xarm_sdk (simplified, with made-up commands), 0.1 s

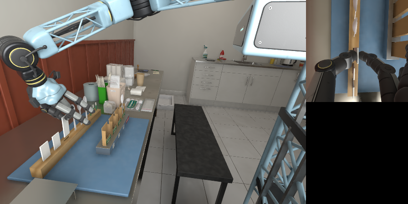R 743 109 163, 4 -42 -91, -96 -27 8, 0, tips 0 -11 176, 30 111 167, 0 12 178, -30 117 163. Base. Camera 200 513 482, 34 -86 -37, -92 -39 7
arm.set_servo_cartesian([743.0, 109.4, 163.4, 175.0, -24.7, -72.3])
arm.set_gripper_position(0)
arm.move_thumb(0.0, -11.5, 176.2)
arm.move_index(30.3, 111.4, 167.3)
arm.move_middle(0.0, 11.8, 178.4)
arm.move_ring(-30.3, 117.1, 163.3)
base.move(0.0, 0.0, 0.0)

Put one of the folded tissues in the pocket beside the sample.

arm.set_servo_cartesian([727.5, 78.0, 194.5, 174.0, -24.8, -72.3])
arm.set_gripper_position(1)
arm.move_thumb(0.0, -7.1, 174.6)
arm.move_index(30.3, 111.2, 167.3)
arm.move_middle(0.0, 6.2, 176.1)
arm.move_ring(-30.3, 113.8, 166.2)
base.move(0.2, 0.0, 0.0)
